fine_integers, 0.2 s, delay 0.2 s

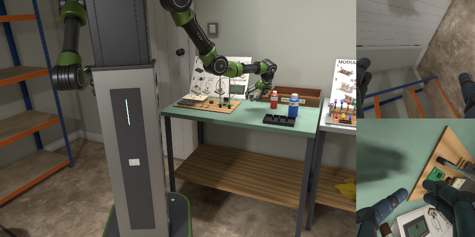R 388 -641 814, 35 58 -74, -14 81 57, 22, tips 0 -20 145, 12 19 147, -12 19 147. L 316 221 901, 87 0 -50, -50 0 -87, 126, tips 0 75 145, 12 -74 147, -12 -74 147. Base. Camera -1258 -238 1367, 93 3 -37, 1 -100 -6
38845,-64148,81402,-393,26210,8608,2162,0,-2015,14542,1152,1857,14693,-1151,1857,14693,31616,22093,90083,-15831,15853,-9136,12610,0,7513,14546,1152,-7402,14657,-1151,-7402,14657,0,0,0

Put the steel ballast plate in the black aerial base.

35212,-56350,82661,-395,26206,8598,8724,0,-5300,14562,1151,5205,14675,-1151,5206,14675,31606,22091,90082,-15848,15852,-9152,12610,0,7519,14543,1151,-7410,14652,-1151,-7410,14652,-5,-8,1
